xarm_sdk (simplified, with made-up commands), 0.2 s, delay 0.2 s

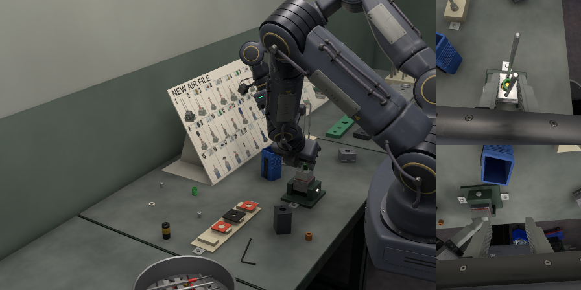R 442 -204 167, -49 9 -87, -18 -98 0, 47. L 362 -117 102, -13 -66 -74, -98 18 0, 24. Base. Camera 78 1126 721, 36 -84 -41, -92 -39 -2
right.set_servo_cartesian([442.2, -204.4, 166.8, -179.9, 29.6, -10.1])
right.set_gripper_position(365)
left.set_servo_cartesian([362.0, -117.2, 101.6, 179.6, -41.9, -100.3])
left.set_gripper_position(184)
base.move(0.0, 0.0, 0.0)

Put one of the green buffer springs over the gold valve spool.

right.set_servo_cartesian([478.3, -116.0, 133.2, -180.2, 31.9, -9.2])
left.set_servo_cartesian([365.1, -105.1, 108.9, 179.6, -41.8, -100.2])
left.set_gripper_position(185)
